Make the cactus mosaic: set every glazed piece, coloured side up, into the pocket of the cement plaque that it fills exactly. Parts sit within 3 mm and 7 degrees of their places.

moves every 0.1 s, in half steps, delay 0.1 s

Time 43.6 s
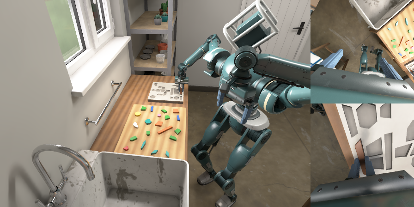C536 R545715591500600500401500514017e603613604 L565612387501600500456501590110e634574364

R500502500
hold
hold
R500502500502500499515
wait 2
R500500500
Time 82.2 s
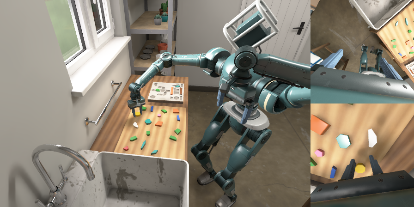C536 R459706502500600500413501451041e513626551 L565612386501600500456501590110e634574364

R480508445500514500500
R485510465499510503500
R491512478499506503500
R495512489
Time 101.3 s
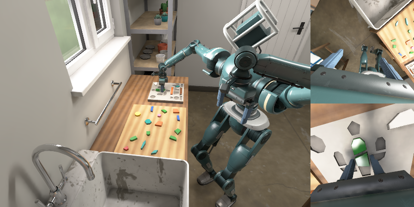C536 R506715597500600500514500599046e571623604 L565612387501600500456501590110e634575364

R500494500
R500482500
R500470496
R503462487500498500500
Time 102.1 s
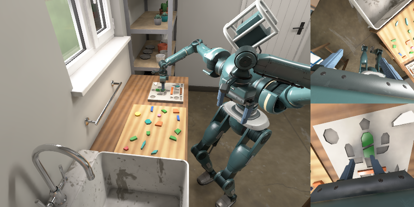C536 R507707589500600500508500600046e575621605 L565612386501600500456501590110e634575364

R516500405500480500500e485504496
R517500398499478498500
R517500395499476498500
R518502397500478500500
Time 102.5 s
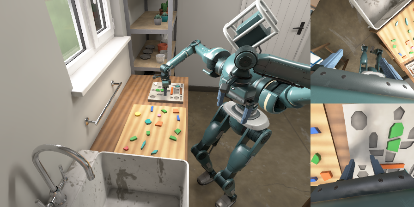C536 R511706568500600500492500600046e571622605 L565612387501600500456501590110e634574364

R518500397498478501500
R518500397497478499500
R517500398499478498500
R517500395500478500500
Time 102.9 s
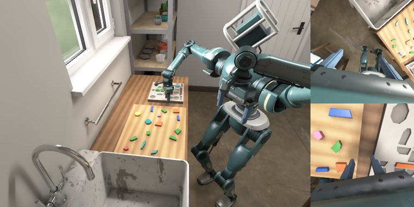C536 R515706546500600500476500597046e560622601 L565612387501600500456501590110e634574364

R517502395500478500500
R517500395497476499500
R518500397497476499500e415508437
R518500397500478500500e413502427
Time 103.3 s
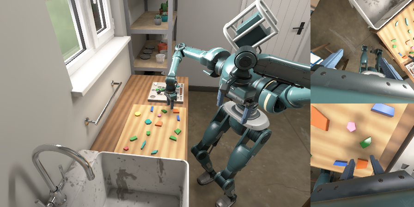C536 R519706523500600500459500591046e542624592 L565612386501600500456501590110e634574364

R517500395500478500500
R518500397500478500500
R517500398498478501500
R517500395497478499500
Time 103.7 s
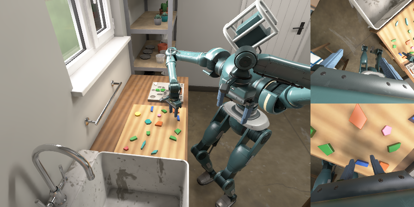C536 R523706501500600501444499583046e524625574 L565612386501600500456501590110e634575364

R517500400499478498500
R515500412500480500500e464506409
R513502427498484501500e475502423
R509508442498488501500
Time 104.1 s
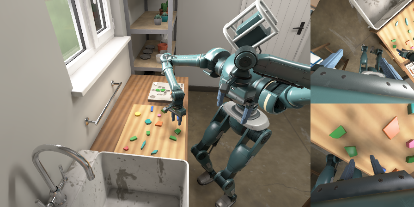C536 R526707480500600501432500573046e513628552 L565612386501600500456501590110e634575364

R507512461500492500500
R505512478
R501510488498498501500
R500506496
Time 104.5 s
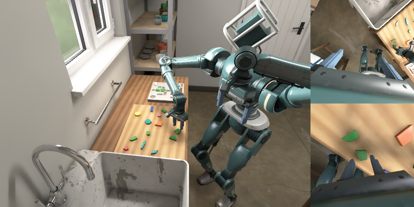C536 R528709473500600501428500570046e511629542 L565612386501600500456501590110e634574364

hold
R500502500
hold
hold
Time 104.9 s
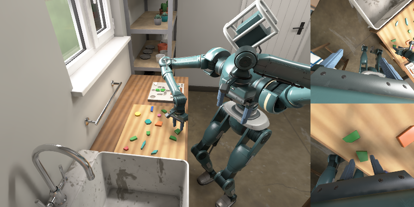C536 R528710472500600500428500570046e511630541 L565612386501600500456501590110e634574364

hold
R501506502500498500500
R500514504500496500500
R500520504
R499524503500498500500
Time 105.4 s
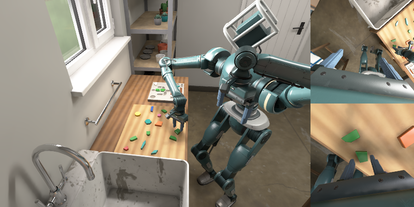C536 R528712473500600500427500568046e511631542 L565612386501600500456501590110e634574364

R501524502
R501522502
R500514500
R499508498
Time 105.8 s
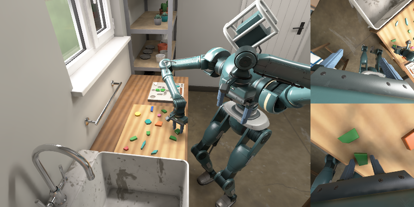C536 R528716473500600500426500568046e511633541 L565612386501600500456501590110e634574364

R500504500
hold
hold
hold
R500500500500500500460
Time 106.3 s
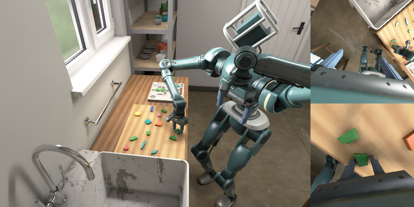C536 R528717473500600500426500568046e511634541 L565612387501600500456501590110e634574364

R500500500500500500460
R500500500500500500460
R500500500500500500466
hold
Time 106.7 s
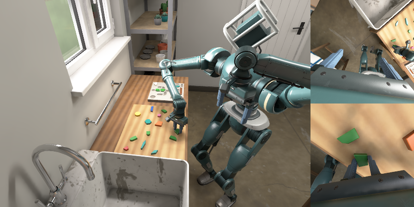C536 R528717473500600500427500568033e511634541 L565612386501600500456501590110e634574364

hold
R500494500
R500482500
R497470504
R495460513500502500500
R495458529500506500500
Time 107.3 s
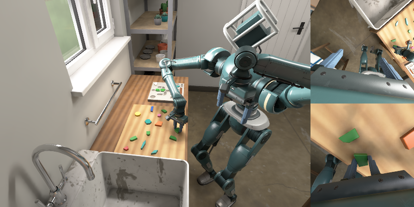C536 R528715473500600500427500568033e511632542 L565612386501600500456501590110e634574364

R492460551501512497500
R486470571502516499500e520474577
R485486588500520500500e533478593
R484496599500522500500
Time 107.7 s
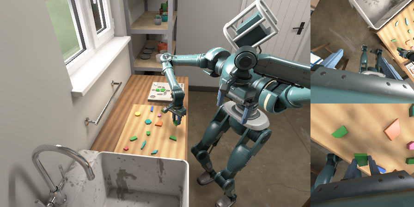C536 R526705484500600500432500573033e514627554 L565612386501600500456500590110e634574364

R483500606500524500500
R483502611502524499500
R484502613502524499500
R486500607503524501500
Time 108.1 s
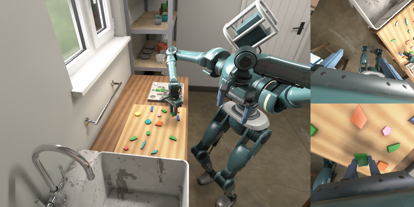C536 R522705507500600499446501584033e527625578 L565612386501600500456500590110e634575364

R487500609501526502500
R489498608500526500500
R490498610502524499500
R492500609502524499500
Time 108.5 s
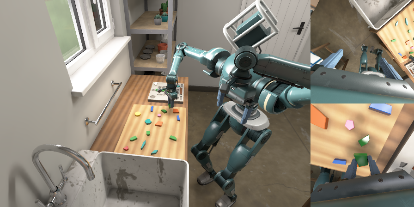C536 R519705531500600499464501593033e547623595 L565612386501600500456500590110e634575364

R492502611500526500500e593496534
R495500607501524502500e588502525
R496498609503524501500e580500521
R497500606502524499500e567498514
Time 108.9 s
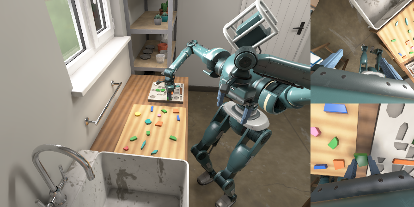C536 R517705555500600500481500598033e568622604 L565612386501600500456500590110e634575364

R498500608500526500500
R498500604500524500500
R500500598502522499500
R501500584502520499500e530502501
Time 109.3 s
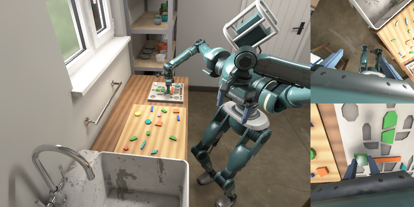C536 R517705578500600499500501600033e581621606 L565612387501600500456501590110e634574364

R502500568501516502500
R500502549501512502500
R499506534502508499500
R501510520
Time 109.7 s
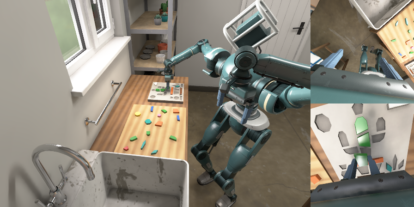C536 R517705593500600500512500599033e586622606 L565612387501600500456501590110e634575364

R500510509500502500500
R499508503
R500506500
R500504500
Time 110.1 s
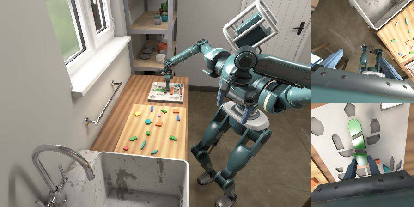C536 R517707596500600500515500599033e585622606 L565612387501600500456501590110e634575364

R500502500
hold
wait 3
R500506500
R502514499
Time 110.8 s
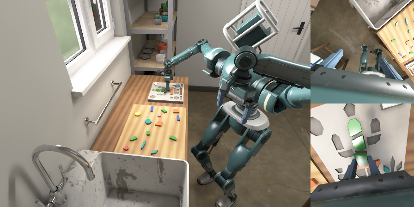C536 R517708596500600500515500599033e585622606 L565612386501600500456501590110e634575364

R502518499
R500518500
R500514500
R500512500
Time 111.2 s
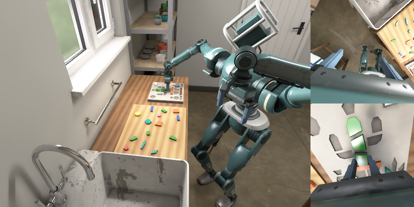C536 R517712596500600500515500599033e583622606 L565612386501600500456501590110e634575364

R500510500
R500508500
R501508502e502510499
R501508502e500506500
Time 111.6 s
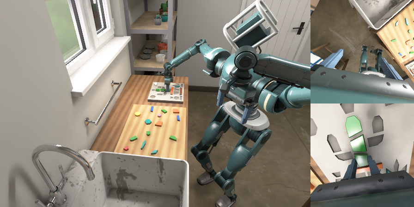C536 R517714596500600500515500599033e582622606 L565612386501600500456501590110e634575364

R500504500e500502500
hold
R500502500
R500502500
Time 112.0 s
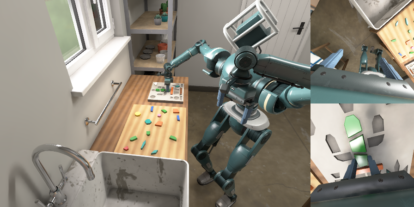C536 R517715596500600500515500599033e582623606 L565612386501600500456501590110e634575364

hold
hold
R500502500500500500510
R500502500500500500508
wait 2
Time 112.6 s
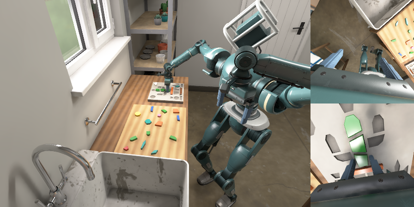C536 R517715596500600500515500599043e582623606 L565612386501600500456501590110e634575364

R500494500
R500482500
R502470495
R500460487
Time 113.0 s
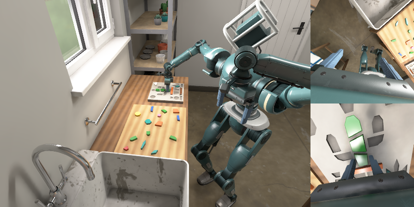C536 R517713596500600500515500599041e583623606 L565612387501600500456501590110e634575364

R499466471500502500500
R499480453500504500500
R500492433500506500500e486502498
R500500415500506500500e474508497
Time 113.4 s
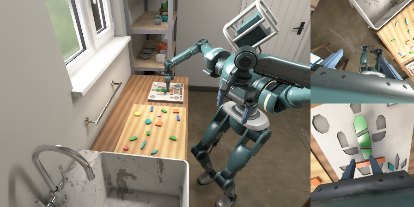C536 R517707590500600500516500599041e584621606 L565612386501600500456501590110e634575364

R500502402500506500500e465508497
R500500397500508500500
R501500394500508500500
R501500394499508498500
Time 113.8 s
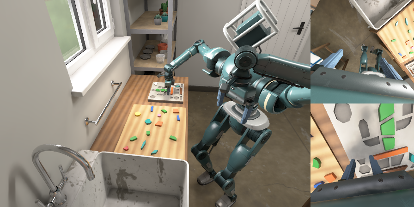C536 R517706572500600500520500598041e577622605 L565612387501600500456501590110e634574364

R500500397499508498500
R500502397498508501500
R501502394498508501500
R501500394500508500500
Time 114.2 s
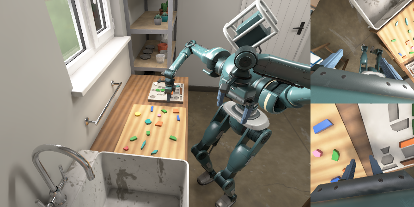C536 R518707547500600500527500596041e560622602 L565612387501600500456501590110e634574364

R500500395500508500500
R500500393498508501500
R502500396498508501500e408502427
R501500394499508498500
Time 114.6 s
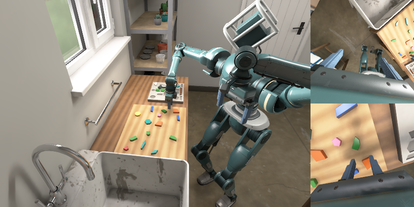C536 R518707527500600500531500595041e540624590 L565612386501600500456501590110e634574364

R498498396499510498500
R500500395500508500500
R502500396498508501500
R502500396498508501500e449504401
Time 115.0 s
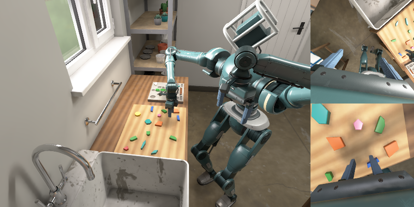C536 R518706501500600501538499593041e522624571 L565612387501600500456501590110e634575364

R501500394500508500500
R500500395500508500500
R500500402500508500500
R501500412498506501500
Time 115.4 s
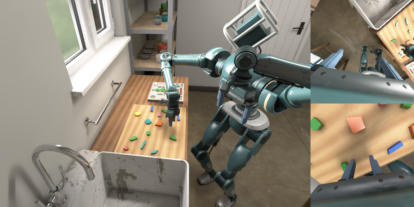C536 R519706481500600501543499590041e512626548 L565612387501600500456501590110e634574364

R501502426498504501500
R501508444500504500500
R500512460
R499512476498502501500
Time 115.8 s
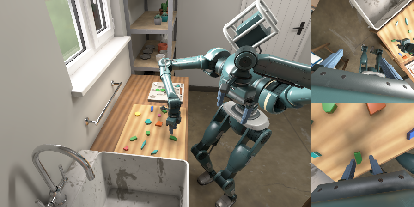C536 R519707461500600501547499588041e510629532 L565612386501600500456501590110e634574364

R498510487
R500506496
R500504500
hold
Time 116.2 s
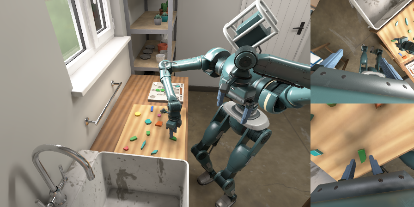C536 R519709458500600500548500588041e510630528 L565612387501600500456501590110e634574364

hold
hold
R501506502500500500494
R501514502
R499520503e501506497
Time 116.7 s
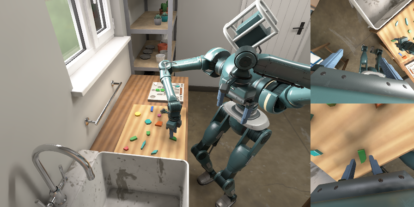C536 R519710458500600500548500588037e510631529 L565612386501600500456501590110e634574364

R500524500e501506493
R500524500
R500522500
R500514500
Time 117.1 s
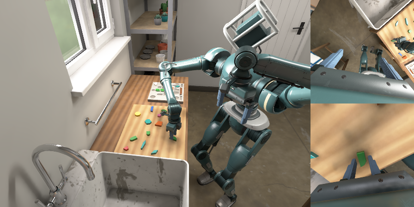C536 R519715458500600500548500588035e510633528 L565612386501600500456501590110e634574364

R500510500
hold
hold
hold
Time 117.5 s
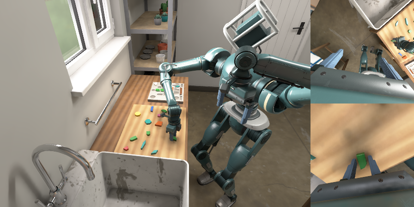C536 R519717458500600500548500588035e510634527 L565612386501600500456501590110e634574364

R500500500500498500465
hold
hold
hold
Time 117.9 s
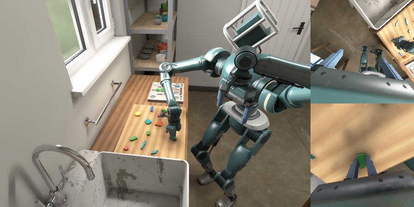C536 R519717458500600500547500588023e510634527 L565612386501600500456501590110e634574364

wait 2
R500492500
R502482499
R500470504500502500500
R498460514500506500500
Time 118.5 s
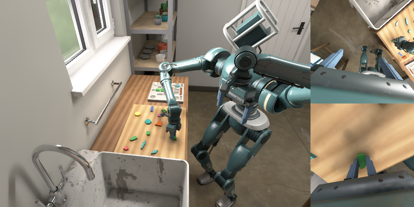C536 R519715458500600500547500588022e510633528 L565612386501600500456501590110e634574364

R497458530500510500500
R496460551500514500500
R495472572500518500500
R495486589502524499500
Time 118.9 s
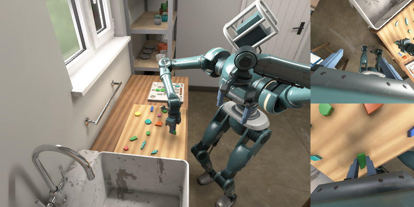C536 R518707465499600500554501584022e510628536 L565612386501600500456500590110e634574364

R493498604502528499500e523484600
R492500609500530500500
R493500613500532500500
R495502612502532499500
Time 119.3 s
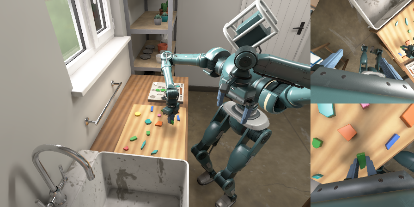C536 R517705486500600500570501572022e515625558 L565612386501600500456500590110e634574364

R493502613502530499500
R492500611502530499500
R493500613502530499500
R493500613500530500500
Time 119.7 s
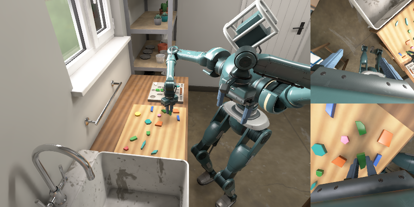C536 R515705511500600500585500553022e529624580 L565612386501600500456500590110e634574364

R492498611500532500500
R493498613502532499500
R493500613503530501500
R493500613501530502500e591498540
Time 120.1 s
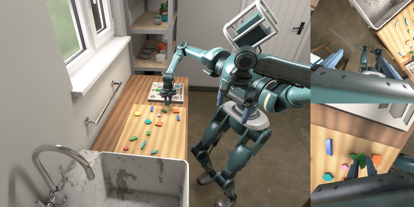C536 R514705535500600500595500532022e549623596 L565612386501600500456500590110e634574364

R493500613500532500500e587500531
R492500611502532499500e574502524
R492500609502530499500
R492500602502528499500
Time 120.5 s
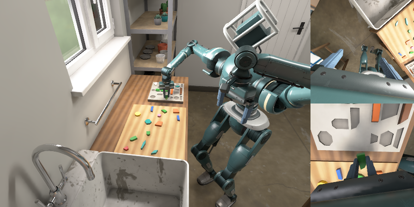C536 R512705560500600500600500509022e567622604 L565612387501600500456501590110e634574364

R494500588501524502500
R497502571501518502500
R497504553500514500500
R496506533500510500500e509506500
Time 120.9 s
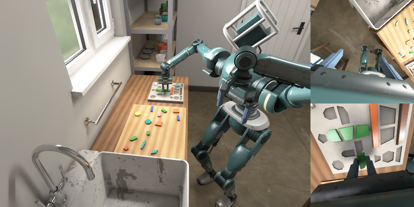C536 R511705579500600500600500491022e576621605 L565612387501600500456501590110e634574364

R498508519502506499500
R500508509
R500508504
R500506500
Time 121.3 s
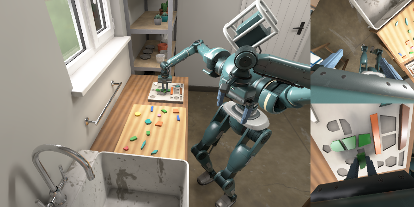C536 R511707584501600500599500486022e576622605 L565612387501600500456501590110e634574364

R500504500
hold
R500502500
hold
